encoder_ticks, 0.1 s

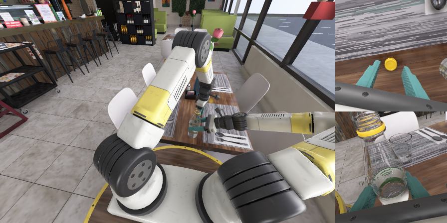R joints 65 71 55 127 -3 15 -107, 492 -29 88, 17 87 -47, 98 -19 0, 59. L joints -27 58 -8 83 -2 42 91, 639 -81 48, 0 0 -100, -92 39 0, 50. Camera -53 15 660, 74 15 -66, 20 -98 0
2783,2857,2672,3496,2015,2218,834,59,1737,2709,1954,2997,2023,2529,3087,50

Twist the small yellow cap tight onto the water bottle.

2782,2857,2670,3496,2014,2217,833,56,1741,2736,1955,2989,2025,2509,3084,50
